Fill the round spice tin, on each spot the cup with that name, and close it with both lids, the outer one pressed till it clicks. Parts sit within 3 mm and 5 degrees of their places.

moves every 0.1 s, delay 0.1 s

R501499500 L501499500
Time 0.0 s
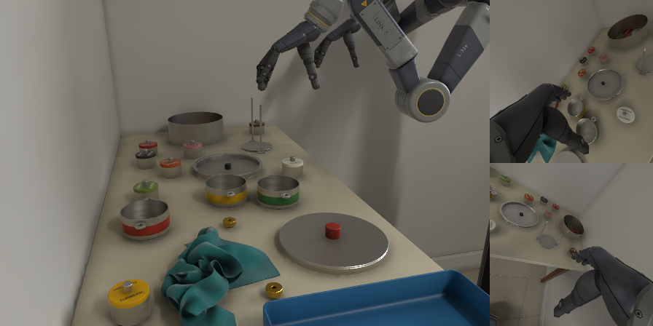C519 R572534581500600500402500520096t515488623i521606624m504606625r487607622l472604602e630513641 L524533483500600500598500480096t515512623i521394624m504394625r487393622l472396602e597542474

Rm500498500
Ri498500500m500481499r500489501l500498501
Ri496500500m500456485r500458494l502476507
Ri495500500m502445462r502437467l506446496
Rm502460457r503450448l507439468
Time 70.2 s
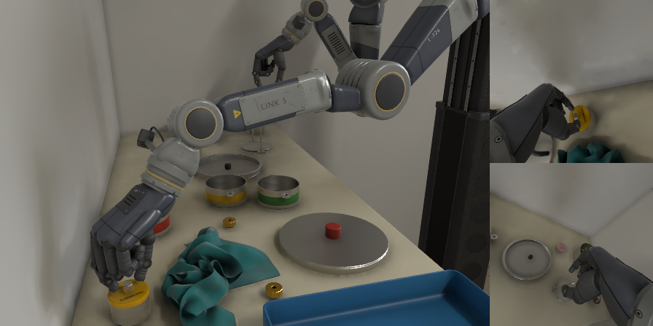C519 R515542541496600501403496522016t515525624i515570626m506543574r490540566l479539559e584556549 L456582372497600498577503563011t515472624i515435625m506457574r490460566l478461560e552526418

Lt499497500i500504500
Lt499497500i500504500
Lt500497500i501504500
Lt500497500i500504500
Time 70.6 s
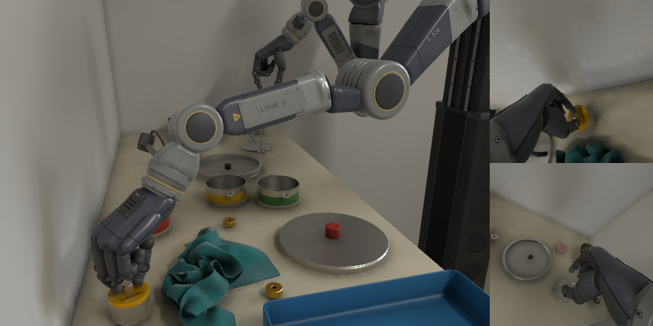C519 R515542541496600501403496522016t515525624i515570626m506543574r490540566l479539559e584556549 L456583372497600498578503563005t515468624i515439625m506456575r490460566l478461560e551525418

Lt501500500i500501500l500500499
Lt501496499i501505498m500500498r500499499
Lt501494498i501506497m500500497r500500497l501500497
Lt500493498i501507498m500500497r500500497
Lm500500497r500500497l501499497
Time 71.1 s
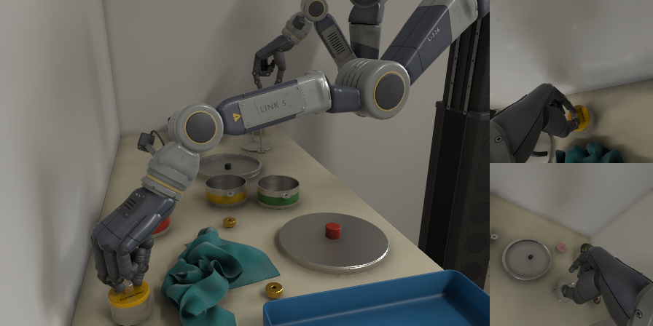C519 R515542541496600501403496522016t515525624i515570626m506543574r490540566l479539559e584556549 L456583372497600498578503563003t515467624i516442625m507456572r490460564l479461558e551525418

L502496500m500500497r500500497l501500497
L502487500m500500497r500500497l500500498
L501476501m500500497r500500497l500500498
L501462501500497500500
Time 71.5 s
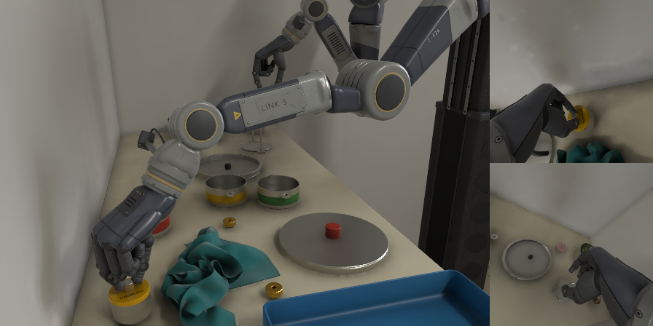C519 R515542541496600501403496522016t515525624i515570626m506543574r490540566l479539559e584556549 L456580372497600498577503563003t515467624i516442625m507456569r490460560l479461555e552526418

L502453503500493500500m500500497r500499498l500499498
L503450512500490500500
L505455523500489500500
L508465535500489500500m500500498r500498499l500499499
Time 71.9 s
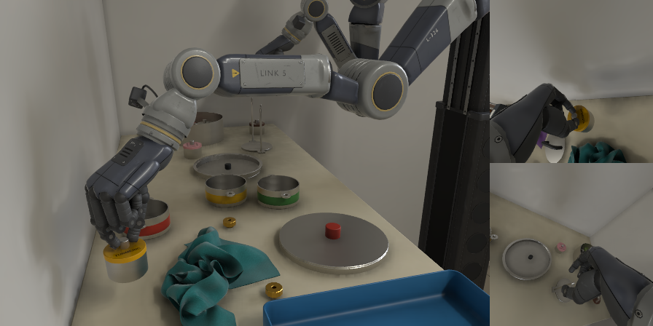C519 R515542541496600501403496522016t515525624i515570626m506543574r490540566l479539559e584556549 L457561376497600498570504571003t514467624i516442625m507456566r490459558l478460553e551526421

L510476544500489499500
L511487550499489499500
L511493552499489499500
L512498551500489499500
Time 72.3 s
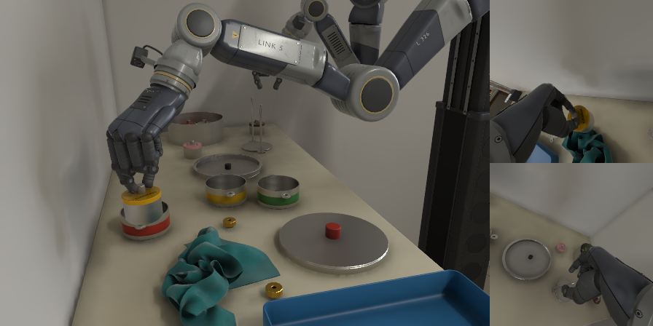C519 R515542541496600501403496522016t515525624i515570626m506543574r490540566l479539559e584556549 L461552394497600497557504582003t514467624i516442625m507456564r490458557l478459552e551530431

L511499548500490499500
L509501539500494499500
L506500527500497500500
L504500513
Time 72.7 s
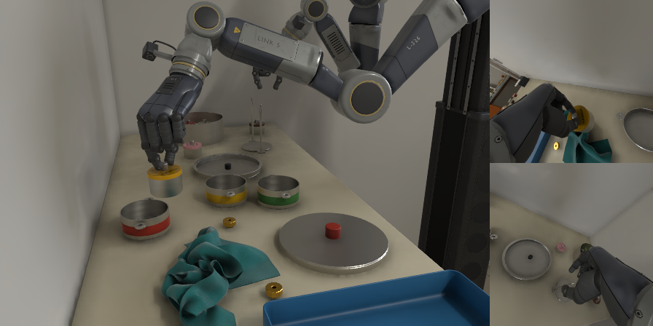C519 R515542541496600501403496522016t515525624i515570626m506543574r490540566l479539559e584556549 L466552413498600496547504588003t514467624i516442625m507456564r490458557l478459552e552532438

Lt502493498
hold
hold
hold
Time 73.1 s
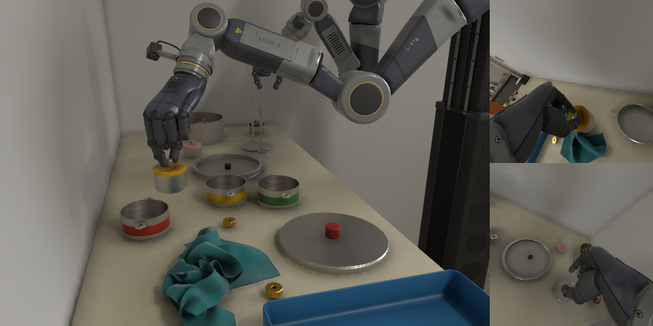C519 R515542541496600501403496522016t515525624i515570626m506543574r490540566l479539559e584556549 L466552415498600496546504588003t515467624i516442625m507456564r490458557l478459552e553533439

hold
B500499497
B500496490
B499492478
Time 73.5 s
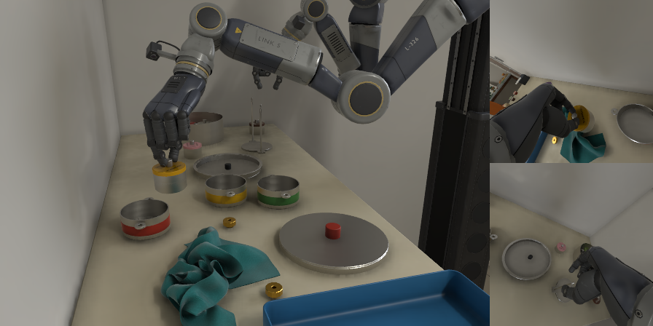C519 R515542541496600501403496523016t515525624i515570626m506543574r490540566l479539559e585556550 L466552416498600497547504588003t515467624i516442625m507456564r490458557l478459552e552533440

B498488466
B497485455
B497481446
B496478438
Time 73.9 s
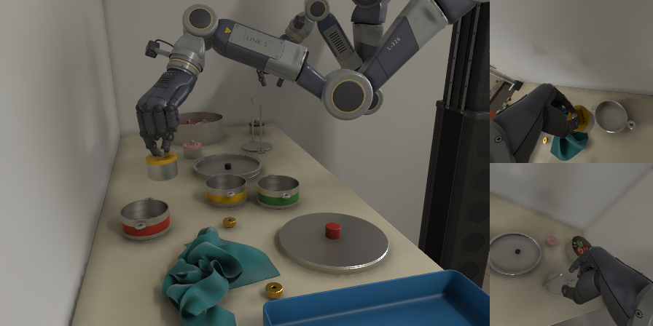C519 R521542558496600502406496533016t515525624i515570626m506543574r490540566l479539559e591556560 L457552438498600497557504582003t515467624i516442625m507456564r490458557l478459552e545533455

B496476432
B495475427
B495473424
B495473422
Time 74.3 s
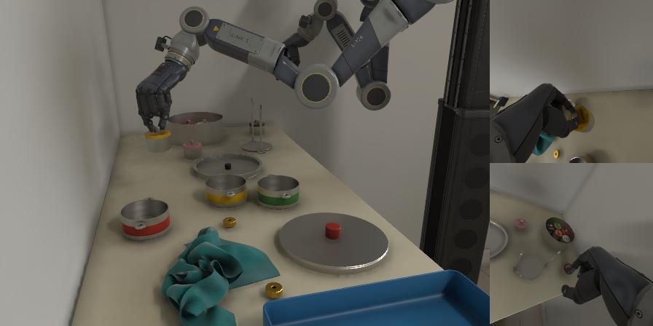C519 R535542587497600502415496552016t515525624i515570626m506543574r490540566l479539559e606556575 L448552484497600497573504569003t515467624i516442625m507456564r490458557l478459552e537533483

B495473423
B495474425
B495475429
B495478435
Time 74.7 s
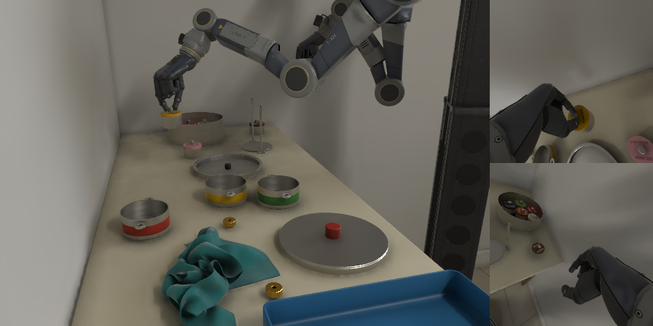C519 R558542616497600503429496571016t515525624i515570626m506543574r490540566l479539559e624556587 L450552535497600498587504550003t515467624i516442625m507456564r490458557l478459552e536533512

B496480443
B497483452
B498487462
B499491473
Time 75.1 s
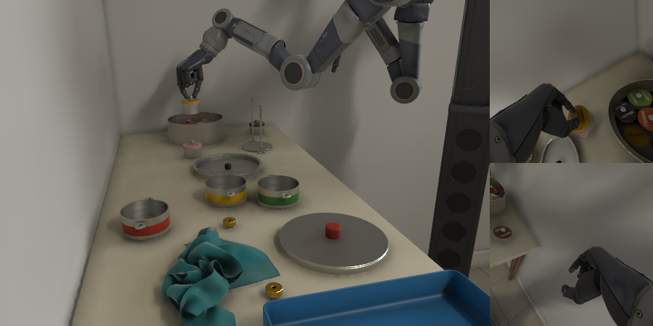C519 R579542632498600503442496581016t515525624i515570626m506543574r490540566l479539559e637556592 L458552570496600498594504535003t515467624i516442625m507456564r490458557l478459552e539533532

B500495485
R500499497
hold
hold
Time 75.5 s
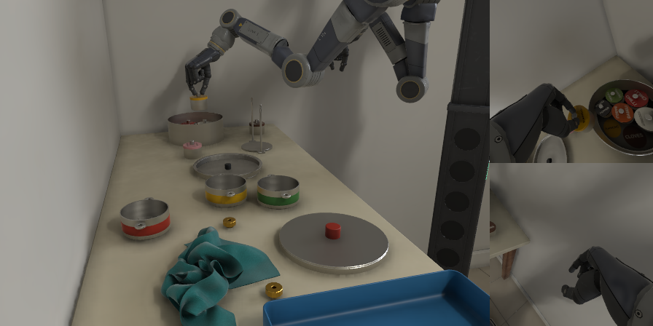C519 R584542635498600503445496583016t515525624i515570626m506543574r490540566l479539559e639556593 L461552578496600498595504531003t515467624i516442625m507456564r490458557l478459552e539532535

hold
hold
L503504506
L504511512
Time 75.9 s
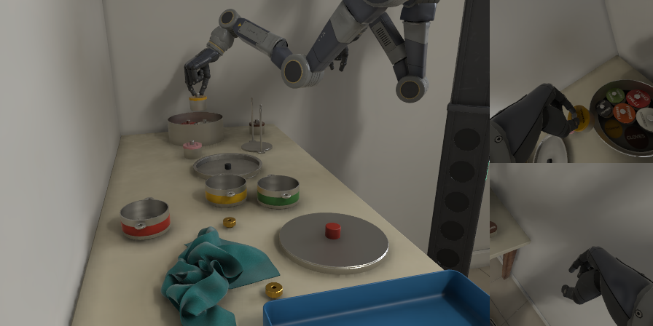C519 R584542634498600503445496583016t515525624i515570626m506543574r490540566l479539559e639556593 L461552578496600499595504531003t515467624i516442625m507456564r490458557l478459552e540532535

L505516517500499500500
L505517518
L504513514
L503507508
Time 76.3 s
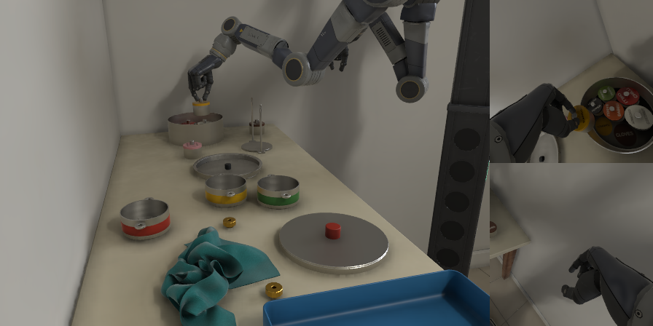C519 R584542635498600503445496583016t515525624i515570626m506543574r490540566l479539559e639556593 L462558585497600498595504532003t515467624i516442625m507456564r490458557l478459552e540532538

hold
L501500500
hold
hold
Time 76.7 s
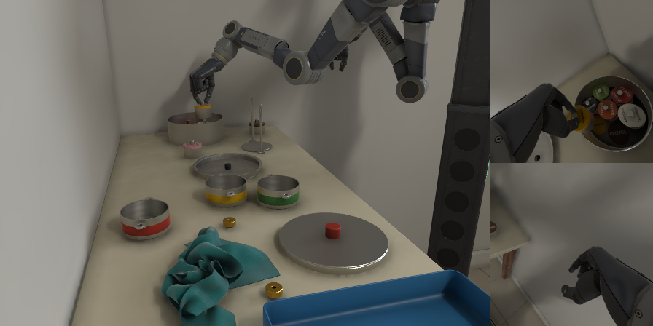C519 R584542635498600503445496583016t515525624i515570626m506543574r490540566l479539559e639556593 L463560587496600498595504532003t515467624i516442625m507456564r490458557l478459552e541531539

hold
hold
hold
hold
L501508499
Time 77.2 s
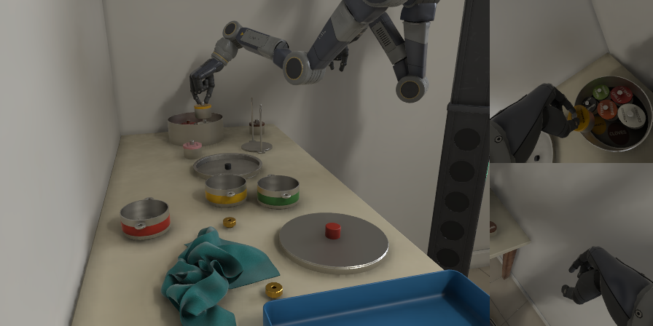C519 R584542635498600503445496583016t515525624i515570626m506543574r490540566l479539559e639556593 L463561587496600499595504532003t515467624i516442625m507456564r490458557l478459552e541531539

L501519499
L502529499
L501534499
L501534499
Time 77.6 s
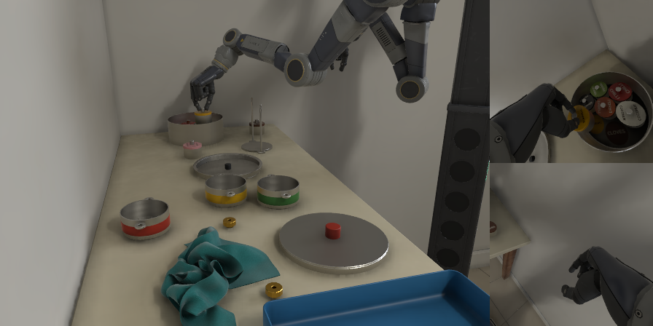C519 R584542635498600503445496583016t515525624i515570626m506543574r490540566l479539559e639556593 L463570587497600498595504532003t515467624i516442625m507456564r490458557l478459552e542533537

L501528499
L501519500
L500511500
L500504500
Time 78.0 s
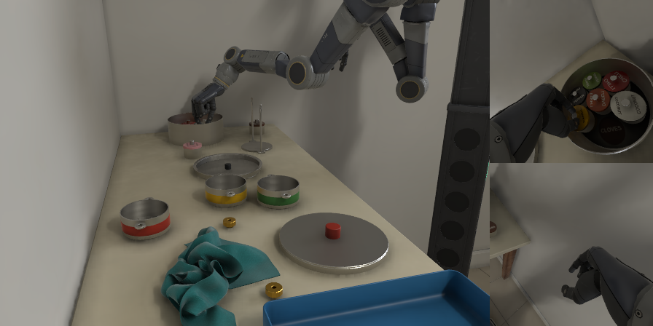C519 R584542635498600503445496583016t515525624i515570626m506543574r490540566l479539559e639556593 L463581587497600498595504532003t515467624i516442625m507456564r490458557l478459552e543534537

L500501499
hold
hold
hold
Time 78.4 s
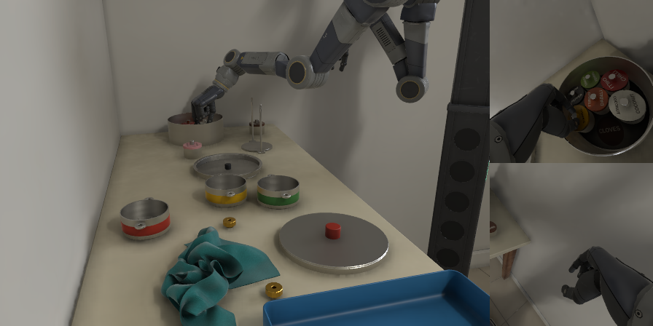C519 R584542635498600503445496583016t515525624i515570626m506543574r490540566l479539559e639556593 L463582587496600499595504532003t515467624i516442625m507456564r490458557l478459552e543534537

hold
hold
L501500499
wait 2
L500499499500501500500t501495499i501505499
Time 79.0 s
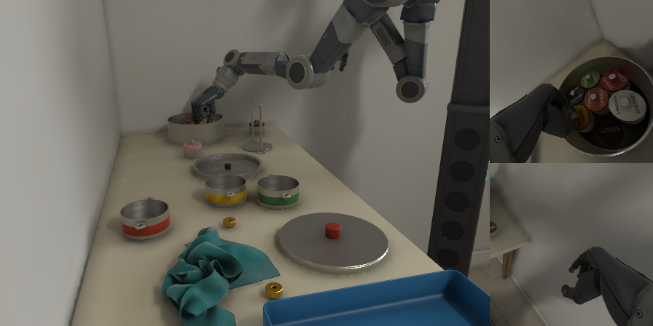C519 R584542635498600503445496583016t515525624i515570626m506543574r490540566l479539559e639556593 L463582587496600499595504532003t515467624i516442625m507456564r490458557l478459552e543534537

L500499499500502500500t500498500i500502500
L501499499500502500500t500501500i500499500
L501497499500502500500t500502500i500498500
L501487499t500503500i499497500
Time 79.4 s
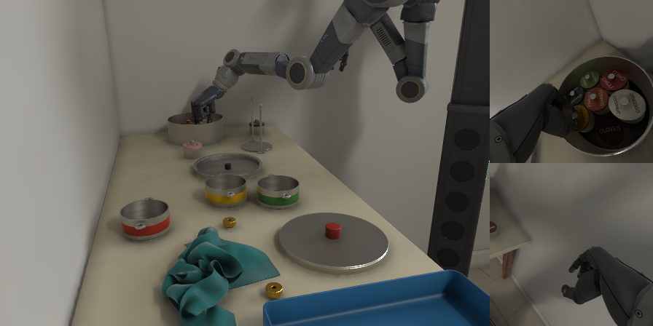C519 R584542635498600503445496583016t515525624i515570626m506543574r490540566l479539559e639556593 L462582587496600498595504530005t515468624i516441626m507456564r490458557l478459552e543534536

L504476501500502500500t500504500i499496500
L517472509500506500500t500506500i499491500m500499503r500501504l500500502
L531475517500512500500m500500504l500500503
L541485522500516500500l501502505
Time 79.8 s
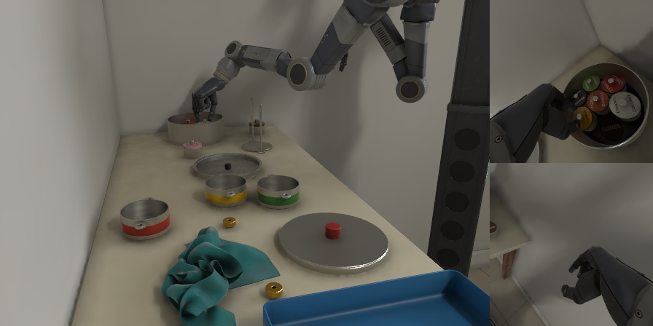C519 R583542635498600503445496583016t515525624i515570626m506543574r490540566l479539559e639556593 L467573590496600499597504523014t515473624i515434626m507455566r490458559l478459553e546537536

L545494525500518500500t500502500m500503505r500500502l500501503
L544499525500519500500m500502505r500500502
L543500524500519499500l500500502
L543500524500519499500r500500502
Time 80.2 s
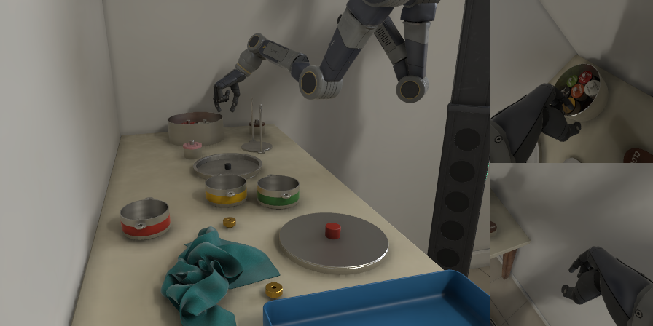C519 R584542635498600503445496583016t515525624i515570626m506543574r490540566l479539559e639556593 L484570599496600500600504499016t515475624i515431626m507458571r490459562l478460557e552541534

L543501525501518500500m499499502
L541509523501517500500r500500502l501500501
L535518519500514499500
L522519511500509499500r500501501
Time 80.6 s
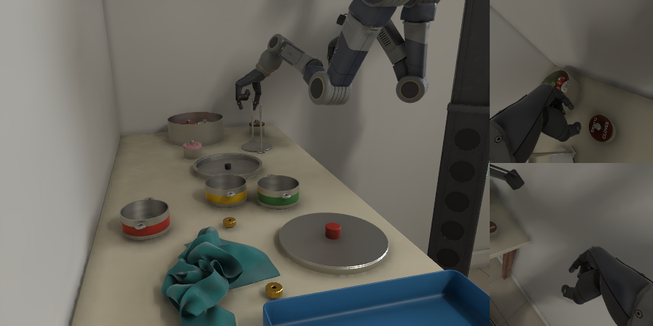C519 R584542635498600503445496583016t515525624i515570626m506543574r490540566l479539559e639556593 L504573611496600501595504470017t515476624i515430626m506457574r490459565l479460559e559546531

L509516504500504500500r500501501l500501501
L502509500
L500503499
hold
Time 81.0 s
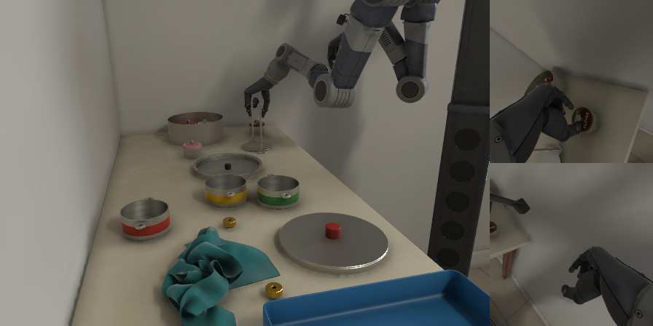C519 R584542635498600503445496583016t515525624i515570626m506543574r490540566l479539559e639556593 L508579613497600501593504464017t515476624i515430626m506457574r490460566l479461560e560546530

hold
hold
L501505499t500495500i500507500
L501511499
L501511499i500507499
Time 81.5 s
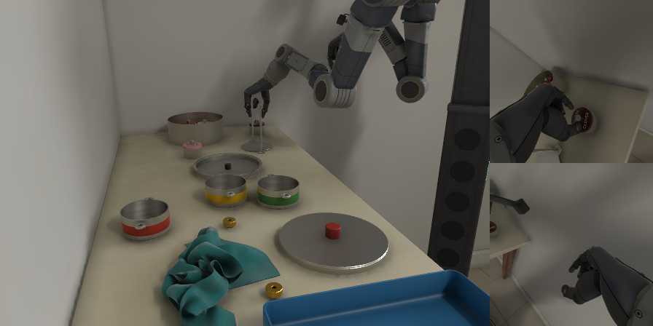C519 R584542635498600503445496583016t515525624i515570626m506543574r490540566l479539559e639556593 L508580613497600501593504464016t515475624i515432626m506457574r490460566l479461560e560547530

L501507499t500496500i501507499
Li501506500
Lt500496500
Lt500496500i500505500
